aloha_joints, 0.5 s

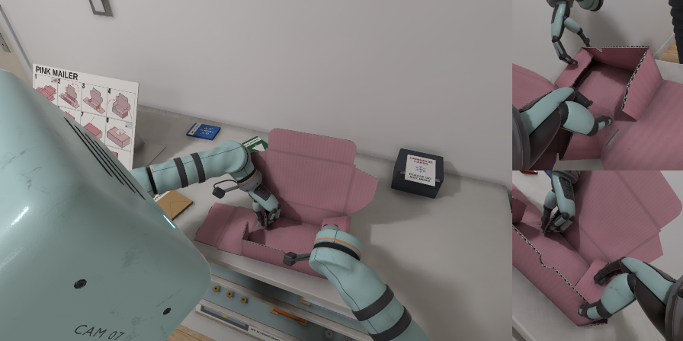R joints 36 37 -32 126 53 -110 84, 482 -140 67, 11 1 -99, 99 10 11, 48, tips 13 8 105, 17 69 105, 4 69 105. L joints 69 29 -53 65 116 -80 -35, 554 30 18, 0 0 -100, 8 100 0, 0, tips 21 -33 103, 17 -41 105, 5 -35 101. Torso joints 213. Base. Camera 41 -171 691, 68 30 -67, 38 -92 -3
[1.198, 0.507, -0.926, 1.134, 2.026, -1.394, -0.617, 0.00, 0.021, -0.033, 0.103, 0.017, -0.041, 0.105, 0.005, -0.035, 0.101, 0.631, 0.649, -0.563, 2.196, 0.918, -1.923, 1.473, 0.60, 0.013, 0.008, 0.105, 0.017, 0.069, 0.105, 0.004, 0.069, 0.105, 0.213, 0.000, 0.000, 0.000]

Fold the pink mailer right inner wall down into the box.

[1.196, 0.505, -0.928, 1.132, 2.021, -1.391, -0.620, 0.00, 0.013, -0.062, 0.087, 0.015, -0.018, 0.091, 0.004, -0.032, 0.099, 0.642, 0.663, -0.569, 2.177, 0.967, -1.874, 1.398, 0.80, 0.013, 0.000, 0.105, 0.017, 0.077, 0.105, 0.004, 0.079, 0.105, 0.213, 0.000, 0.000, 0.000]
